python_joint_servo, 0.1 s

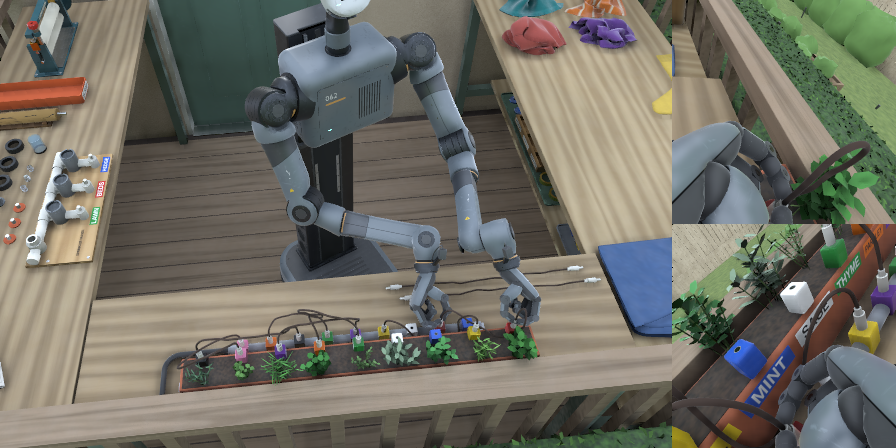R joints 26 4 -44 72 -32 -78 169, 659 -52 57, 83 22 -51, 7 -95 -31, 0, tips 16 35 108, 24 52 108, 6 44 67, -13 41 59. L joints 39 14 -30 69 5 -47 117, 779 67 133, 51 -69 -52, -65 -70 29, 0, tips 16 -35 107, 24 -52 108, 6 -44 67, -13 -41 59. Torso joints 734. Base. Camera 1157 -603 1412, -54 28 -80, 49 87 -3
right.servo_j([0.457, 0.070, -0.769, 1.262, -0.558, -1.354, 2.955])
right.gripper.move(0.000)
right.move_thumb(0.016, 0.035, 0.108)
right.move_index(0.024, 0.052, 0.108)
right.move_middle(0.006, 0.044, 0.067)
right.move_ring(-0.013, 0.041, 0.059)
left.servo_j([0.677, 0.239, -0.519, 1.197, 0.088, -0.818, 2.049])
left.gripper.move(0.000)
left.move_thumb(0.016, -0.035, 0.107)
left.move_index(0.024, -0.052, 0.108)
left.move_middle(0.006, -0.044, 0.067)
left.move_ring(-0.013, -0.041, 0.059)
torso.move(0.734)
base.move(0.000, 0.000, 0.000)

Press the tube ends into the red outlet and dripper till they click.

right.servo_j([0.460, 0.066, -0.772, 1.234, -0.549, -1.345, 2.962])
right.move_thumb(0.019, 0.050, 0.100)
right.move_index(0.024, 0.040, 0.099)
right.move_middle(0.006, 0.044, 0.065)
right.move_ring(-0.013, 0.041, 0.058)
left.servo_j([0.683, 0.234, -0.521, 1.165, 0.096, -0.810, 2.045])
left.move_thumb(0.019, -0.051, 0.100)
left.move_index(0.024, -0.039, 0.099)
left.move_middle(0.006, -0.044, 0.065)
left.move_ring(-0.013, -0.042, 0.058)
torso.move(0.732)
